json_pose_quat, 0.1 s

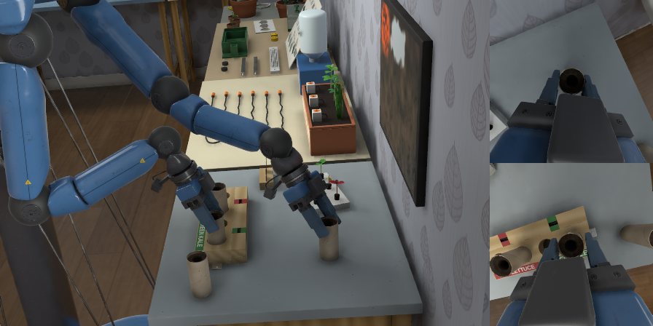R 403 -158 96, 40 -5 -91, -13 -99 0, 52. L 666 -200 85, 47 -35 -81, -59 -81 0, 45. Base. Camera 561 -1430 880, -5 89 -45, 100 1 -9
{"right": {"position": [0.403, -0.158, 0.096], "rotation": [0.012, 0.976, -0.063, 0.208], "gripper": 0.052}, "left": {"position": [0.666, -0.200, 0.085], "rotation": [0.096, 0.904, -0.295, 0.293], "gripper": 0.045}, "base": [0.000, 0.000, 0.000]}

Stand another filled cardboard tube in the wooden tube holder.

{"right": {"position": [0.404, -0.159, 0.097], "gripper": 0.059}, "left": {"position": [0.667, -0.200, 0.085], "gripper": 0.042}}
